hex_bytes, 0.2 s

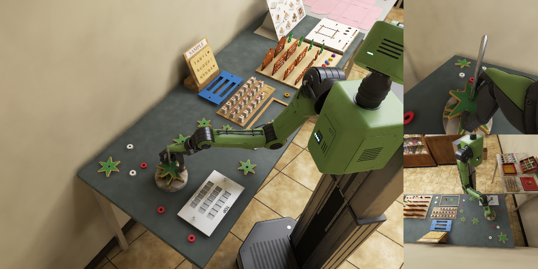R -123 1083 752, -24 90 -35, -82 0 57, 35, tips 16 13 116, 15 80 113, 6 45 63, -10 43 56. Base. Camera 1159, 1 76 65, 100 -1 0

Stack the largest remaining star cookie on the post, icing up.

7DD7FF84B800800800CB1800800800800800800800800800800800800800800800
